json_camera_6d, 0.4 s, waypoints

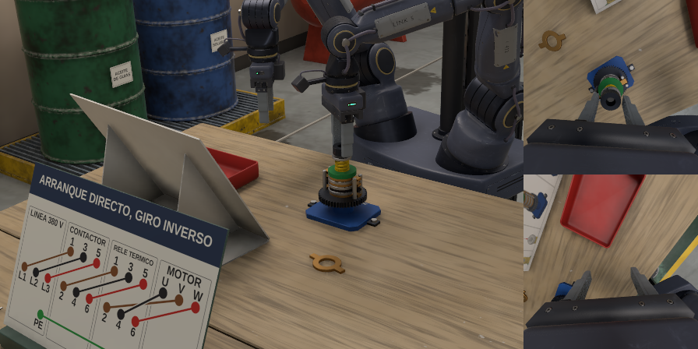R 11 -142 1781, 6 91 41, 14 -41 90, 72. L 162 -57 1587, 5 91 41, -26 -38 89, 43. Base. Camera 759, -6 -91 -41
{"right": {"position": [0.011, -0.142, 1.781], "rotation": [-0.989, -0.003, 0.150, 0.138, -0.413, 0.900], "gripper": 0.072}, "left": {"position": [0.162, -0.057, 1.587], "rotation": [-0.965, 0.152, -0.214, -0.257, -0.381, 0.888], "gripper": 0.043}, "base": [0.000, 0.000, 0.000]}

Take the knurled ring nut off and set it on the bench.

{"right": {"position": [0.011, -0.142, 1.781], "rotation": [-0.989, -0.003, 0.150, 0.138, -0.413, 0.900], "gripper": 0.072}, "left": {"position": [0.162, -0.057, 1.587], "rotation": [-0.978, 0.130, -0.161, -0.200, -0.390, 0.899], "gripper": 0.043}, "base": [0.000, 0.000, 0.000]}
